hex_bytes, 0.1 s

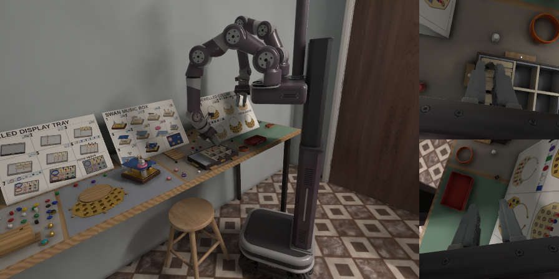R 173 292 1321, -22 83 -52, -92 0 40, 30. L 2 445 1097, 45 82 36, 63 -1 -78, 15. Base. Camera 497, -3 36 93, 100 7 0

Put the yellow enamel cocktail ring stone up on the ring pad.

7D082F6F67FD7BF7DDA4984080279384182A751D6D800800800
